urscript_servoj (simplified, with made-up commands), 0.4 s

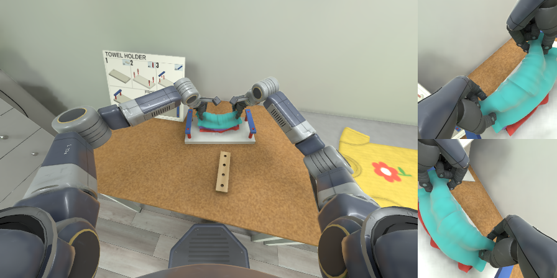R joints 29 64 -59 73 48 -72 10, 640 -137 895, 0 0 -100, 93 37 0, 1, tips 15 35 126, 16 60 127, 6 44 70, -10 41 62, -22 40 56. L joints 19 83 -88 71 59 -61 43, 632 31 896, 0 0 -100, -96 27 0, 7, tips 15 -31 124, 15 -62 125, 6 -44 70, -10 -41 62, -22 -39 56. Torso joints 519. Base. Head 0 52. Camera 110 0 1374, 62 0 -79, 0 -100 0
right: servoj([0.5003, 1.1159, -1.0310, 1.2783, 0.8379, -1.2512, 0.1669])
right: rq_move(251)
right: set_thumb([0.015, 0.035, 0.126])
right: set_index([0.016, 0.060, 0.127])
right: set_middle([0.006, 0.044, 0.070])
right: set_ring([-0.010, 0.041, 0.062])
right: set_little([-0.022, 0.040, 0.056])
left: servoj([0.3334, 1.4534, -1.5363, 1.2472, 1.0231, -1.0563, 0.7498])
left: rq_move(238)
left: set_thumb([0.015, -0.031, 0.124])
left: set_index([0.015, -0.062, 0.125])
left: set_middle([0.006, -0.044, 0.070])
left: set_ring([-0.010, -0.041, 0.062])
left: set_little([-0.022, -0.039, 0.056])
set_torso([0.519])
set_base([0.000, 0.000, 0.0000])
set_head([0.0010, 0.9012])

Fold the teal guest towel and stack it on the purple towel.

right: servoj([0.5003, 1.1158, -1.0308, 1.2775, 0.8382, -1.2508, 0.1660])
right: rq_move(255)
right: set_thumb([0.015, 0.041, 0.124])
right: set_index([0.017, 0.054, 0.125])
right: set_middle([0.006, 0.044, 0.072])
right: set_ring([-0.010, 0.041, 0.064])
right: set_little([-0.021, 0.039, 0.059])
left: servoj([0.3334, 1.4529, -1.5365, 1.2463, 1.0229, -1.0561, 0.7495])
left: rq_move(239)
left: set_thumb([0.015, -0.032, 0.124])
left: set_middle([0.006, -0.044, 0.072])
left: set_ring([-0.010, -0.040, 0.064])
left: set_little([-0.021, -0.040, 0.057])
set_base([0.000, 0.000, -0.0003])
